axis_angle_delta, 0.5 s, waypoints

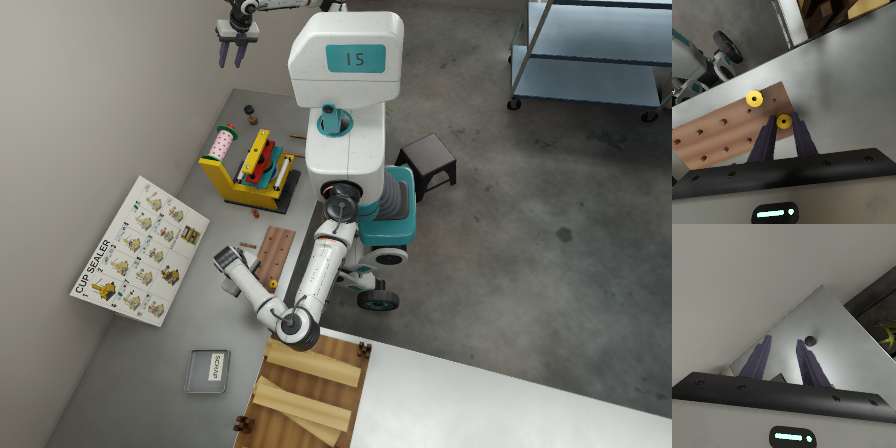R 484 -382 312, 50 -1 -86, -75 -49 -44, 46. L 356 352 21, 0 0 -100, 45 89 0, 27. Base. Camera -50 710 1209, 11 -45 -89, -99 -6 -9

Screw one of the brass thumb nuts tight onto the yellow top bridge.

left position: 0.0 0.0 0.0; gripper: 0.0
base: 0.0 0.0 0.0
